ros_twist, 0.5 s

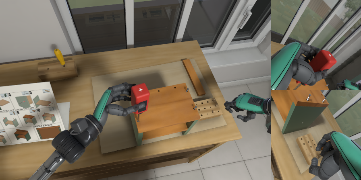R 569 -198 188, -1 0 -100, 60 80 0, 10, tips 17 29 106, 18 65 108, 7 43 74, -10 41 66, -21 39 59. L 494 188 400, 31 -92 -23, -95 -30 -7, 35, tips 25 -21 124, 24 -72 126, 4 -70 125, -12 -68 121, -28 -65 109. Base. Camera 245 174 880, 50 4 -87, 10 -100 1

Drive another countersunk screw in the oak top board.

right_twist: {linear: {x: 0.000, y: 0.000, z: 0.000}, angular: {x: 0.00, y: 0.00, z: 0.00}}
right_gripper: {position: 0.010}
right_thumb: {thumb_x: 0.000, thumb_y: 0.000, thumb_z: 0.000}
right_index: {index_x: 0.000, index_y: 0.000, index_z: 0.000}
right_middle: {middle_x: 0.000, middle_y: 0.000, middle_z: 0.000}
right_ring: {ring_x: 0.000, ring_y: 0.000, ring_z: 0.000}
right_little: {little_x: 0.000, little_y: 0.000, little_z: 0.000}
left_twist: {linear: {x: 0.000, y: 0.000, z: -0.004}, angular: {x: 0.00, y: 0.00, z: 0.00}}
left_gripper: {position: 0.020}
left_thumb: {thumb_x: 0.000, thumb_y: 0.000, thumb_z: 0.000}
left_index: {index_x: 0.000, index_y: 0.000, index_z: 0.000}
left_middle: {middle_x: 0.000, middle_y: 0.000, middle_z: 0.000}
left_ring: {ring_x: 0.000, ring_y: 0.000, ring_z: 0.000}
left_little: {little_x: 0.000, little_y: 0.000, little_z: 0.000}
cmd_vel: {linear: {x: 0.000, y: 0.000}, angular: {z: 0.000}}
